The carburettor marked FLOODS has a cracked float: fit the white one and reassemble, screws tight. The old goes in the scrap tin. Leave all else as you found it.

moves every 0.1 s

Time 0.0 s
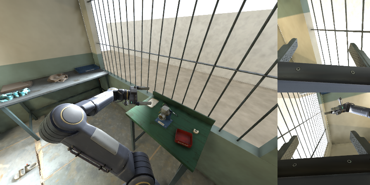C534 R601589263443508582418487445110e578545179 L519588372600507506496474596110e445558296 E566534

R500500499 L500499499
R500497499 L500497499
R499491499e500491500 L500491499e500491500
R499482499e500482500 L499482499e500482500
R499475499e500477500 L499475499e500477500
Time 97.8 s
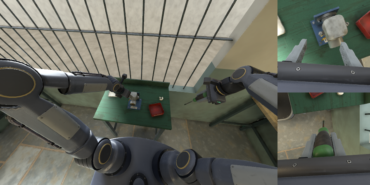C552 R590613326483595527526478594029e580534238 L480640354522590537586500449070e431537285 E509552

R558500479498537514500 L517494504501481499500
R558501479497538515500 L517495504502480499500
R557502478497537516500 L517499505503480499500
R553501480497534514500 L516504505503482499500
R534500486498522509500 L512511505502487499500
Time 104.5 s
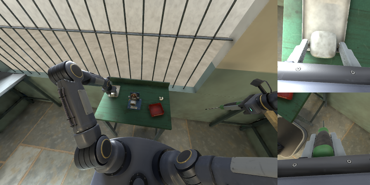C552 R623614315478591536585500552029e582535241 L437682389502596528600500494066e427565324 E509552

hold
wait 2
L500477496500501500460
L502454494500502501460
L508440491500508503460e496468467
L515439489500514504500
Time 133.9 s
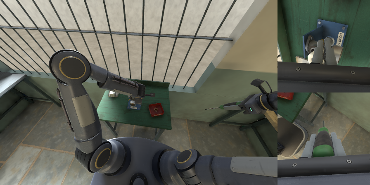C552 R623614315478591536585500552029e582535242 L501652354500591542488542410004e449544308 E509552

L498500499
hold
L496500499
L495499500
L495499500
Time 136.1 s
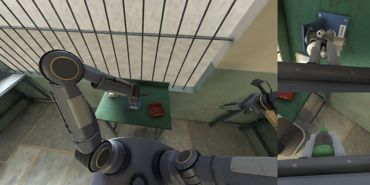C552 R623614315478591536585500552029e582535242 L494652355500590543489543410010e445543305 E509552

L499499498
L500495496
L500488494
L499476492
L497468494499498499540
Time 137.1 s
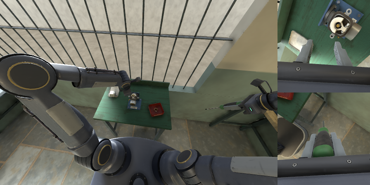C552 R623614315477591536585500552029e583535242 L477638362500592538537535414052e434539293 E509552

L447504533497462485500
L449506532497462486500
L448510531497462486500e488511514
L451518530497463487500
L454526528497466488500
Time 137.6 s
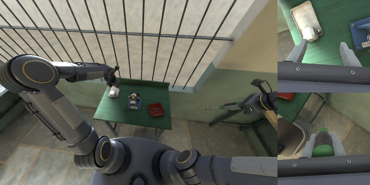C552 R623614315478591536585500552029e583535242 L451644379499595532589515457069e428543298 E509552

L461537524498471489500
L468545518498476491500
L474552514499480493500
L478550512499484494500
L486533506500490496500
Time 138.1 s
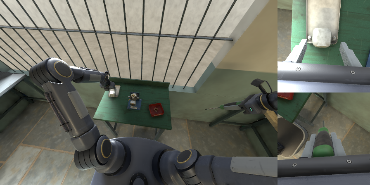C552 R623614315478591536585500552029e583535241 L438666387501596529600501491069e425556314 E509552

L495511501
hold
hold
L500499500
hold
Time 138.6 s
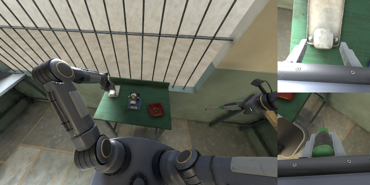C552 R623614315478591536585500552029e583535241 L436669387502596530600500494069e424557316 E509552

L500505501
L500515502
L500521503500499501500
L500522502
L501518501500500500500
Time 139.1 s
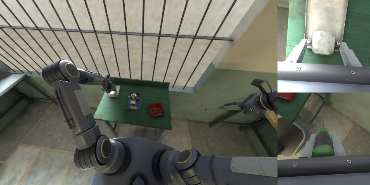C552 R623614315478591536585500552029e583535241 L436678389501596529600501495069e426561320 E509552

L500516500
L499511500
L499505499
hold
hold
L500499499500500500460
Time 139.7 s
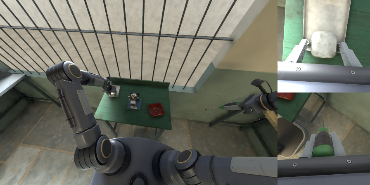C552 R623614315478591536585500552029e583535241 L436681389501596529600500495069e426564323 E509552

L500499499500500500460
L500499500500500500460
L500499500500500500460
L500500499500500500490
L500500499500500500490
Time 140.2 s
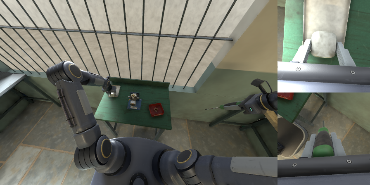C552 R623614315478591536585500552029e583535241 L436681389501596529600500495053e426564323 E509552

L500500499500500500490
hold
hold
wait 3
L500489499
L500477499
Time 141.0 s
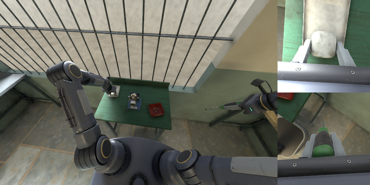C552 R623614315478591536585500552029e583535241 L437680389501596529600500495053e426564322 E509552

L503461498502501500500
L508450496503501500500
L511443494504502499500
L512442493505502499500
L515444491505502499500
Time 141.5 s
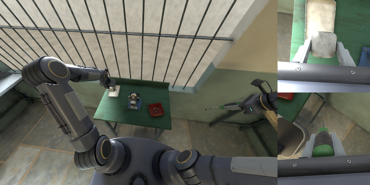C552 R623614315478591536585500552029e583535242 L440656387502594534600500493053e426550308 E509552

L521446489505502500500
L530455483504502500500
L539464478504502499500
L545478474504502499500e507488478
L549488471503502499500
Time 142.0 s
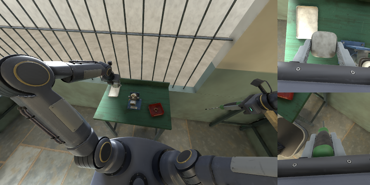C552 R623614315478591536585500552029e583535242 L457635378504591542599500489053e430540292 E509552

L551496470502502500500
L552498470502501500500
L551499470502501499500
L548501471503501499500
L539508477
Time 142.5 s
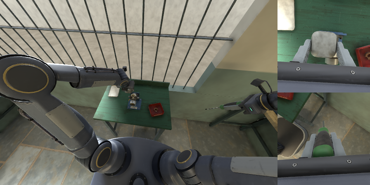C552 R623614315478591536585500552029e582535242 L483634363506589546599500487053e437537289 E509552

L524516485
L512520492
L503518497
L499516499
L498513499
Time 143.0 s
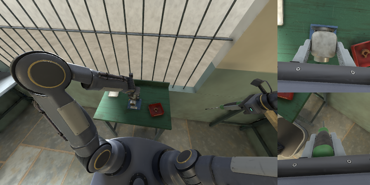C552 R623614315478591536585500552029e582535242 L490643360506589546599500487053e444537294 E509552

L499508499
hold
hold
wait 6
L499501498
L499503497501500500500
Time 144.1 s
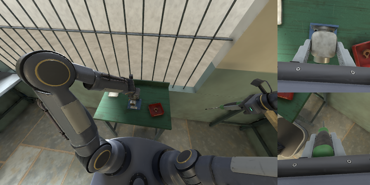C552 R623614315478591536585500552029e582535242 L490645360506589546599500487053e445538296 E509552

L499503498
L499502499
L499502499
L499503499
L499502499
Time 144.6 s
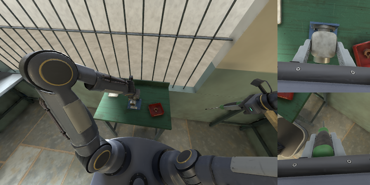C552 R623614315478591536585500552029e582535242 L490647359506588547599501487053e446538297 E509552

hold
hold
L499502499
L500505500
hold
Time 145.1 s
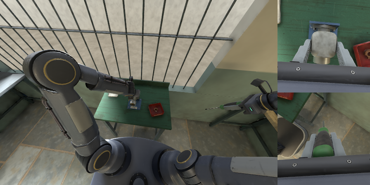C552 R623614315478591536585500552029e582535242 L490648359506588547599500487053e447538297 E509552

hold
hold
L499501499500500500513
hold
hold
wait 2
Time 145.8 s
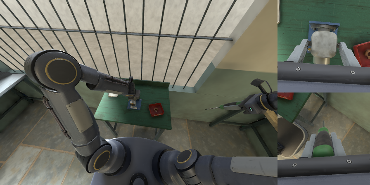C552 R623614315478591536585500552029e582535242 L490649359506588547599500487066e447538298 E509552

hold
R485498503501494496500 L498490498
R462497511502482491500 L498475495
R442495517502473487500 L493468492499504500504
R436495519502470486500 L488474491498511500500
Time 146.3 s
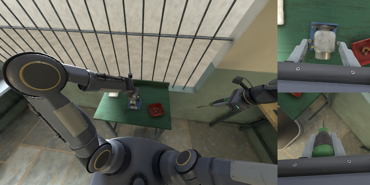C552 R606613320481593532568489573029e579534238 L489640358507589546599500483066e442537292 E509552

R437496519501470487500 L483486492498516500500
R437496520501469488500 L482497493498519501500
R437496520501468489500 L482503494498520501500
R436496520501468489500 L482505494498520501500
R436496520501468489500 L482505494499520500500
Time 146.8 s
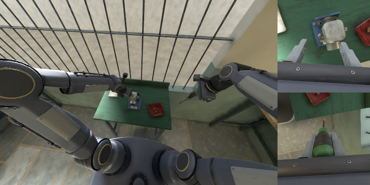C552 R574611330485596524516478596029e581535239 L480639354520590538588500452070e431537285 E509552

R436495519500468490500 L482506494499520500500
R437495519500468491500 L482506494500520499500
R436495519500468491500e514509551 L482506494500520499500
R438496519499468492500e509512558 L482505493501519499500
R438496520499467492500 L482505494501520499500
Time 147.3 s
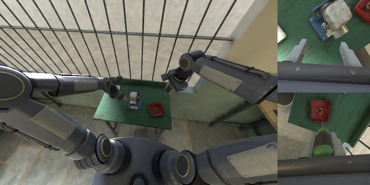C552 R542609341490598516457482589029e588538262 L471642352533590529567499426070e423539282 E509552

R436496520499467493500 L482505494502520498500
R437495519499468493500 L482505494502520497500
R438495519498468494500 L482505493502519497500
R439496519498468494500 L482505494503519497500
R437496520497467495500 L486504495503515498500
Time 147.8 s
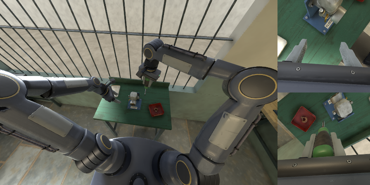C552 R510607351496600508414492550029e575547293 L462645349546587518539499408070e417542282 E509552

R436496519497467496500 L493502496502508499500
R439497519497466496500
R441499518497462497500
R454507514498457497500
R475519508499449499500
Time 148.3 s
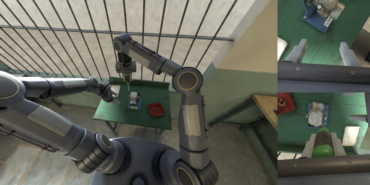C552 R482609359501600500401501485029e545562311 L461646348547586518535500406070e416543282 E509552

R492522503500455500500 L501499499
R500515501500475501500
R501506499
R501501499
R501499499
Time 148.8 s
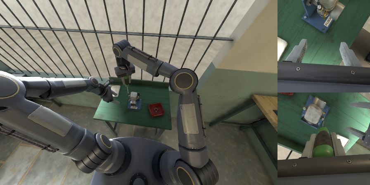C552 R481615360500600500411500454029e544566314 L461646348547587518535500406070e416543282 E509552

hold
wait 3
R503499498 L502499498
hold
hold
L501499499
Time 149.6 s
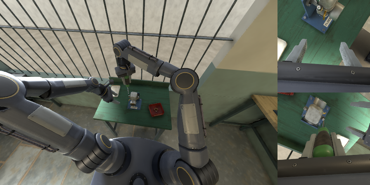C552 R481615360500600500411500454029e544566314 L462646348547587518535500406070e416543282 E509552

hold
hold
R502503498
R502508498
R502510499
R501510499500503500500
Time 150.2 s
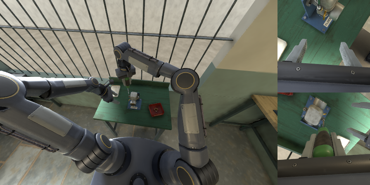C552 R481618360500600500411500455029e545566315 L462646348547587518535500406070e416543282 E509552

R501506499500522500500e501502502
R500503499500545500500e499498498
R500503499500559500500
R500503499500563500500
R500502499500563500500
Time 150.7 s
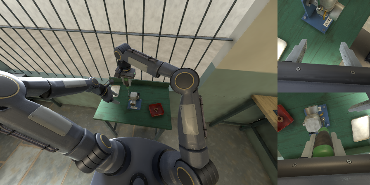C552 R481619360500600500407500536029e544564313 L461646348547587518535500406070e416543282 E509552

R501502500500562500500 L501499499
R501502500500563500500e495496496
R501502500500562500500
R501502499500563500500
R501502499500563500500
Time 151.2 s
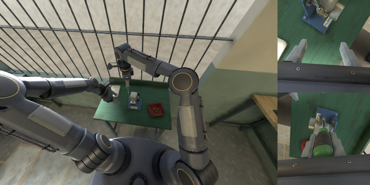C552 R481619361500600500491500600029e542561310 L462646348547587518535500406070e416543282 E509552

R501502499500562500500
R501502499500562500500
R502502499500563500500
R502502499500562500500e494497496
R502502499500563500500
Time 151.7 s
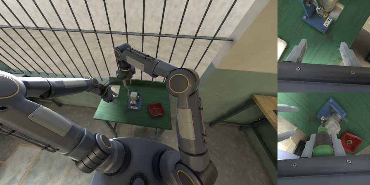C552 R482619361500600500584500554029e539557306 L462646348547587518535500406070e416543282 E509552

R502502499500563500500
R501502498500563500500
R501502498500563500500
R501502498500563500500
R501502498500560500500
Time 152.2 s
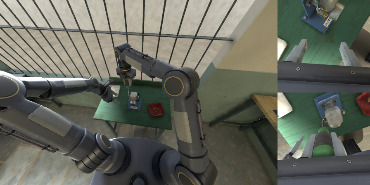C552 R482619361500600500587500450029e535555303 L462645348547587518535500406070e416543282 E509552

R501502498500540500500
R501502498500518500500
hold
hold
R501502499500524500500
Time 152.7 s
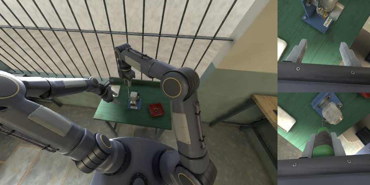C552 R482619361500600500570500428029e533554301 L462645348547587518535500406070e416543282 E509552

R501501498500545500500
R501497498500537500500
R500493498500511500500
R501492499500479500500
R501495499500454500500
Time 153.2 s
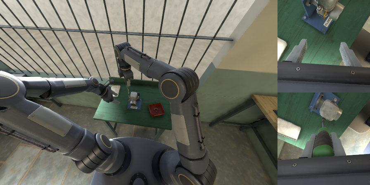C552 R482617360500600500554500416029e532553299 L462645348547587518535500406070e416543282 E509552

R501498500500441500500e510505511
R500499500500437500500
R501499500500439500500
R501499499500438500500
R500499499500438500500
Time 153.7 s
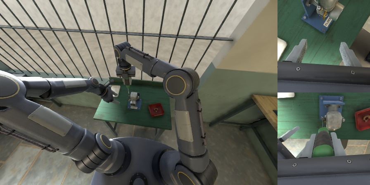C552 R482617361500600500600500509029e536556304 L462646348547587518535500406070e416543282 E509552

R500499499500438500500
R500499499500438500500
R500499499500438500500
R500499498500437500500
R500499498500437500500
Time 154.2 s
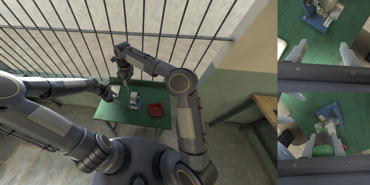C552 R481617361500600500537500593029e539558307 L462646348547587518535500406070e416543282 E509552

R501499498500438500500e507509509
R501500498500438501500
R501499498500439501500
R500499498500437500500
R500499498501438500500
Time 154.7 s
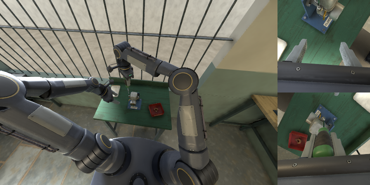C552 R481617361500600500435500576029e542562311 L462646348547587518535500406070e416543282 E509552

R501499498500438500500
R502499497500437500500
R502499498500437500500
R501499498500438501500
R501499499500442501500e505509508
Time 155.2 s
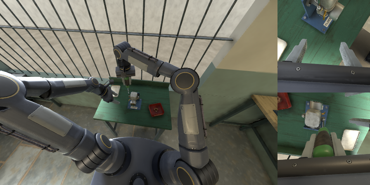C552 R481617360500600500403500475029e544565314 L462646348547587518535500406070e416543282 E509552

R502499499500463500500
hold
R501499498500497500500
hold
R501499499
R501500499
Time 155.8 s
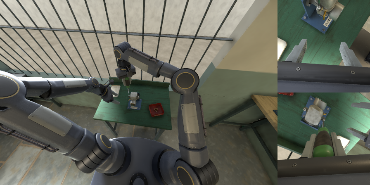C552 R482617360500600500411500454029e545566315 L462646348547587518535500406070e416543282 E509552

R501504499
R501508498501504500500
R500507499501524500500
R500502499500547500500
R500502499500560500500
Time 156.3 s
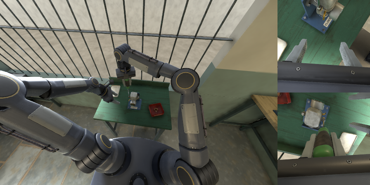C552 R481619360500600500401500485029e545566314 L462646348547587518535500406070e415543282 E509552

R500502499500563500500
R500502499500562500500e496496496
R500502500500563500500
R501502500500562500500
R501502500500563500500
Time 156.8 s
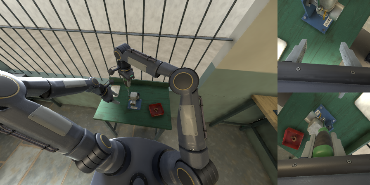C552 R481619361500600500441500581029e543562311 L462646348547587518535500406070e415543282 E509552

R501502499500563500500
R501502499500562500500
R501502499500563500500
R501502499500563500500
R501502499500563499500e493497495
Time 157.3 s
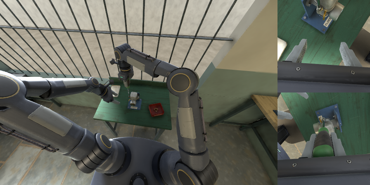C552 R481619361500600500546500589029e540558308 L462646348547587518535500406070e415543282 E509552

R501502499500562500500
R502502499500563500500
R502502499500563500500
R502502498500563500500
R502502498500563500500
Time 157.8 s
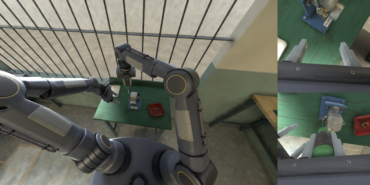C552 R482619361500600500600500500029e536556304 L462646348547587518535500406070e416543282 E509552

R501502498500563500500
R501502498500564500500
R501502498500564500500
R501501498500559500500
R500497498500538500500
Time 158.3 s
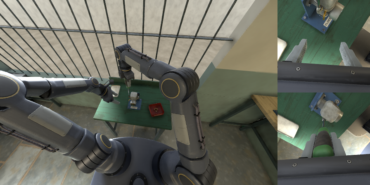C552 R482619361500600500547500412029e532553300 L462646348547587518535500406070e416543282 E509552

R500493498500512500500
R501492499500479500500
R501495499500453500500
R501498499500441500500e510506510
R501499499500438500500
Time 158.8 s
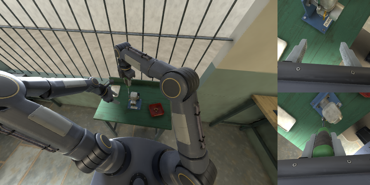C552 R482617361500600500578500437029e533554301 L462646348547587518535500406070e416543282 E509552

R501499500500438500500
R500499500500438500500
R500499499500438500500
R500499499500438500500
R500499499501438500500
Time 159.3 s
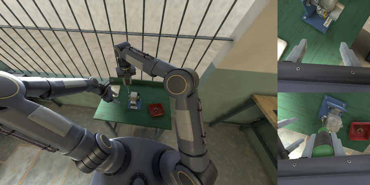C552 R482617361500600500592500540029e537557305 L462645348547587518535500406070e416543282 E509552

R500499498501437500500
R500499498500438500500
R500499498500438500500
R500500498500439500500e507509510
R500500498500437500500
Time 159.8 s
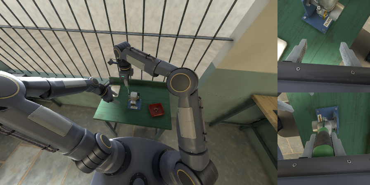C552 R481617361500600500506500600029e540559308 L462646348547587518535500406070e416543282 E509552

R501499498500437500500
R501498498500438500500
R501499497500438500500
R501499498500437500500
R501499498500438500500
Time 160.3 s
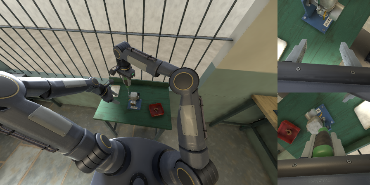C552 R481617360500600500413500550029e543563312 L462646348547587518535500406070e416543282 E509552

R501499498500439500500
R501499498500437501500
R502499498500442501500
R502499499500463500500e504507506
R501500499500484500500
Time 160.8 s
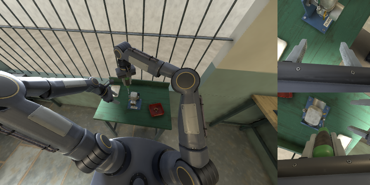C552 R482617360500600500410500457029e545566314 L462646348547587518535500406070e416543282 E509552

hold
R501499499
R501499498
R501504499
R501508499500504500500
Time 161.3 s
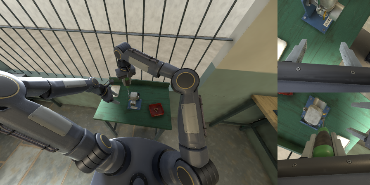C552 R481618360500600500411500455029e546567315 L462646348547587518535500406070e416543282 E509552

R501507500500524500500
R501502499500547500500
R500502499500560500500
R500502499500563500500
R500502499500563500500
